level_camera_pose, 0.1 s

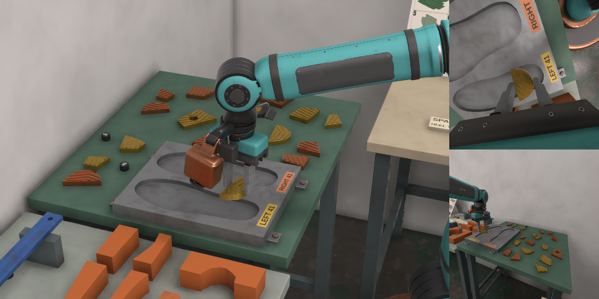R 20 848 1253, 0 100 1, 84 0 -55, 38. Camera 930, 0 52 85, 100 1 0
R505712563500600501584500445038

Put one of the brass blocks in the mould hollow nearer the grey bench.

R508716558500600500583500445000
